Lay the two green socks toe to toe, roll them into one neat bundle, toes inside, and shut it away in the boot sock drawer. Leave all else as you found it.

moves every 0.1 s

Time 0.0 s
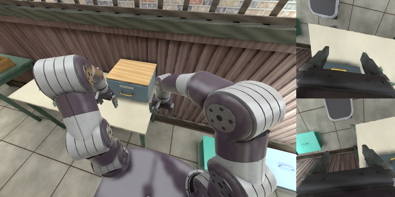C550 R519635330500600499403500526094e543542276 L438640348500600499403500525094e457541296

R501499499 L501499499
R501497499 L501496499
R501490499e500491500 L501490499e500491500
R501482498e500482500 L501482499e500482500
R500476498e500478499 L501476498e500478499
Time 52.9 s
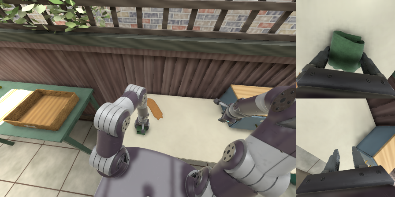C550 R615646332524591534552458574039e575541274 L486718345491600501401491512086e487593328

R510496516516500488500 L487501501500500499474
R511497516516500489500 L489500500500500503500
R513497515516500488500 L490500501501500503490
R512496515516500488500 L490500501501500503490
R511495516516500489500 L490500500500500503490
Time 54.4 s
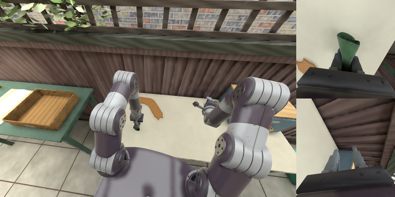C550 R600647364533541585514409538039e576557296 L479699346498600500401498512022e478576331

R445510517500486501500e480510514 L492448505e486453492
R444510513500487500500e478509515 L491448509499499499500e486461478
R444510508500487500500e478510513 L489449514e486467475
R443509506500486500500e478508511 L487451518500499500500e486473477
R443510504500486500500e477508511 L485453523500498500500e487479481
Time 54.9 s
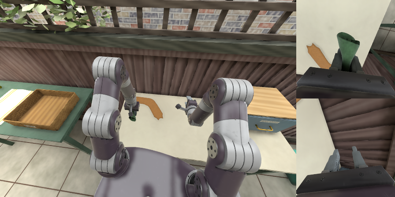C550 R573653370514540591505408540039e563562303 L473674352500600500401500511022e470555320

R443511503500486501500e476509510 L484455527e488484486
R443510502500486501500e475509508 L483457529e489489491
R443509500500486500500e474509507 L482459530e490493495
R445509497499487500500e474508505 L482462531500499500500e491498500
R449509496499488501500 L483467529e492501504
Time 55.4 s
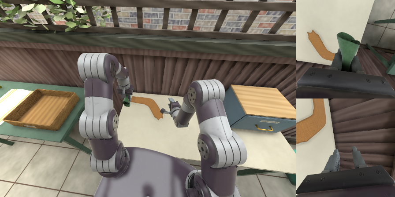C550 R539659370489541591495409540039e549567307 L463650370500600500400500509022e465549315

R469505496500492501500 L490479517e496501504
R490501497 L497493505e499501502
Le500501501
hold
L501498499
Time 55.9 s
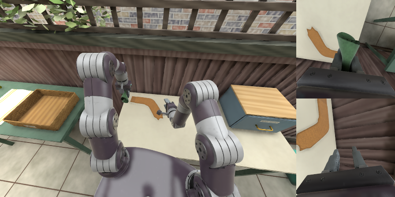C550 R534660370485540590493409540039e545568308 L461647373500600500400500509022e463550316

hold
R501500500
hold
hold
R501498499
hold
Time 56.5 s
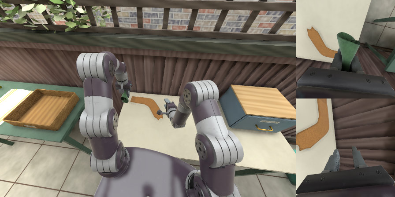C550 R534660370485540590493409540039e545568308 L461647373500600500400500509022e463550316

hold
hold
hold
B500498500
B500497500
B499495500
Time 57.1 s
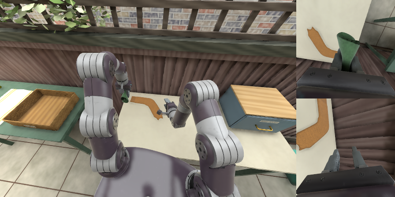C550 R534660370485540590493409540039e545568308 L461647373500600500400500509022e464550316

B499494500
B499492500
B499491500
B499491500
B499491500
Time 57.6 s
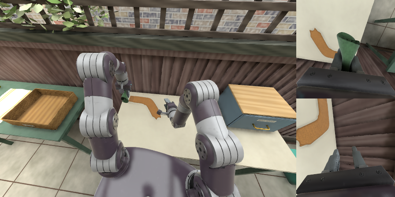C550 R534660370485540590493409540039e544568308 L461647373500600500400500509022e463550316

B499490500
B499490500
B499491499
B499491499
B499491500
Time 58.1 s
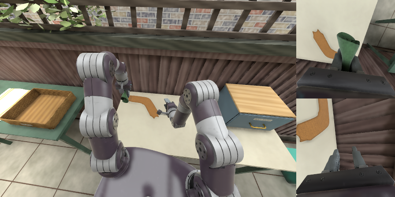C550 R534660370485540590493409540039e545568308 L461647373500600500400500509022e463550316

B500493500
B500494500
B500495500
hold
B500499500
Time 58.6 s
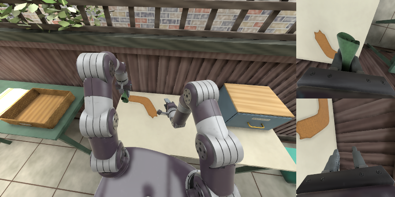C550 R534660370485540590494409540039e545568308 L461647373500600500400500509022e463550316

hold
B499498500
B499497500
B500495500
B500494500
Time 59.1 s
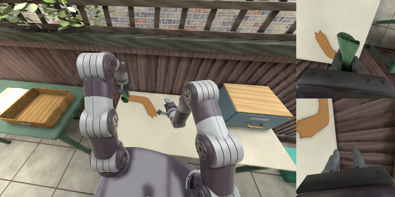C550 R535660370485540590493409540039e545568308 L461647373500600500400500509022e464550316

B499493500
B499492500
R500499498 B499491500
B499490500
B499490500
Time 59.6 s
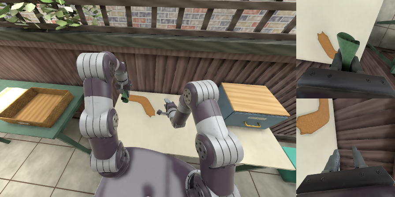C550 R534660370485540590493409540039e545568308 L461647373500600500400500509022e463550316

B499490500
B499490499
B499490499
B499491500
B499492500
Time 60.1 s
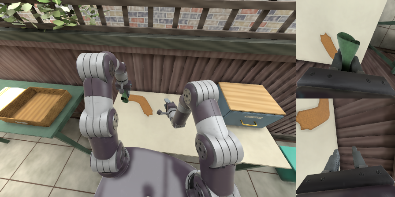C550 R534660370485540590493409540039e544568308 L461647373500600500400500509022e463550316

B499493500
B500494500
B500496500
B500497500
hold
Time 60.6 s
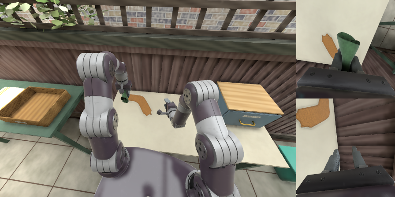C550 R534660370485540590493409540039e545568308 L461647373500600500400500509022e463550316

hold
B499499500
B499497500
B499495500
B500493500
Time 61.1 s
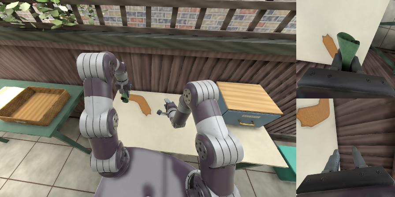C550 R535660370485540590493409540039e545568308 L461647373500600500400500509022e464550316

B500492500
B499492500
B499491500
B499490500
B499490500
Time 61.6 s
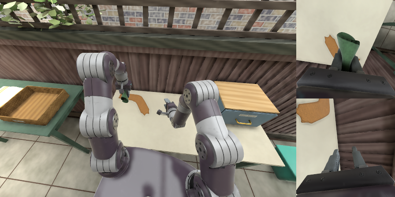C550 R534660370485540590493409540039e545568308 L461647373500600500400500509022e463550316

B499490500
B499490499
B499491499
B499492500
B499493500
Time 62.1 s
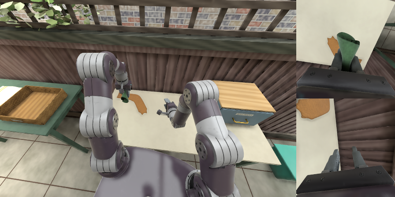C550 R534660370485540590493409540039e545568308 L461647373500600500400500509022e463550316

B499494500
B500496500
B500497500
hold
hold
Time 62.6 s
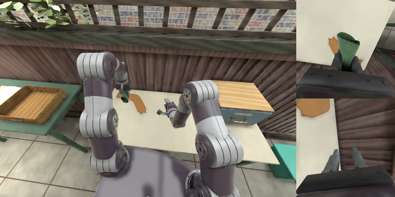C550 R534660370485540590493409540039e545568308 L461647373500600500400500509022e463550316

L500499498 B500498500
B500496500
B499495500
B499494500
B499492500
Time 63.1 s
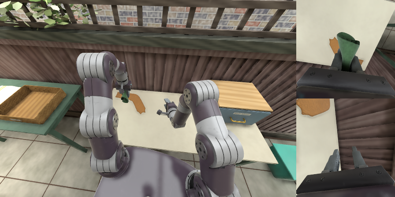C550 R534660370485540590493409540039e545568308 L461647373500600500400500509022e463550316

B499491500
B499491500
B499491500
B499490500
B499490500
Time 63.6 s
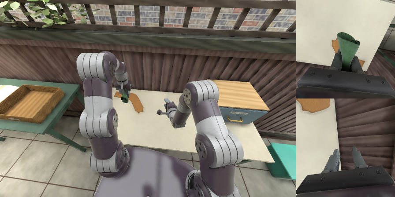C550 R534660370485540590493409540039e545568308 L461647373500600500400500509022e464550316

B500490500
B500491500
B499492500
B499493499
B499494499
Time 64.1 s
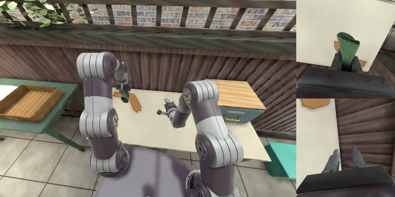C550 R534660370485540590493409540039e545568308 L461647373500600500400500509022e463550316

B499496500
B500497500
hold
hold
B500498500
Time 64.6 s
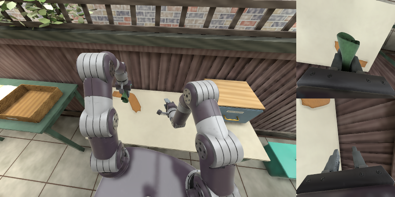C550 R534660370485541590493409540039e545568308 L461647373500600500400500509022e463550316

B499496500
B499495500
B499494500
B499492500
B499491500
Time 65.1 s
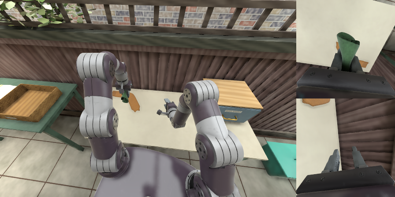C550 R534660370485540590493409540039e545568308 L461647373500600500400500509022e464550316

B499491500
B499491500
B499490500
B499490500
B499490500
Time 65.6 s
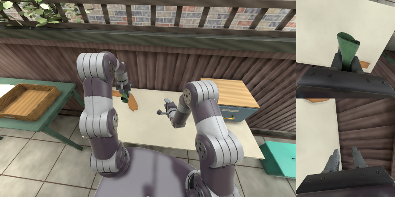C550 R534660370485540590493409540039e545568308 L461647373500600500400500509022e464550316

B500491500
B500492500
B499493500
B499494500
B500496500
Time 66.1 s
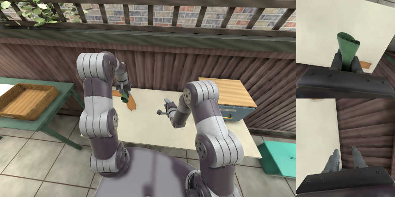C550 R534660370485540590493409540039e545568308 L461647373500600500400500509022e463550316

B500498500
hold
B500499500
B500498500
B499496500
